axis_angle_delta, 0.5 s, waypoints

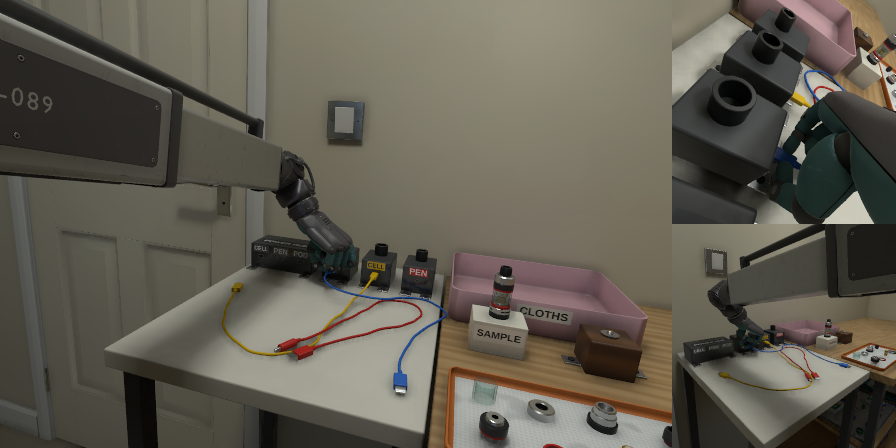R 795 -152 19, 12 2 -99, -21 -98 -5, 0, tips 15 36 105, 19 57 102, 7 33 70, -8 28 64, -17 31 57. Base. Camera 36 -300 302, 96 18 -22, 20 -98 6

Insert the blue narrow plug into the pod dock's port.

position: 0.6 0.0 -0.1; rotation: 0.89 -0.35 -0.30 0.8; gripper: 0.0; thumb: 0.7 1.6 -0.9; index: 0.3 -1.4 -0.9; middle: 0.0 0.0 0.0; ring: 0.0 0.0 -0.1; little: 0.0 0.0 0.1
base: 0.0 0.0 0.0
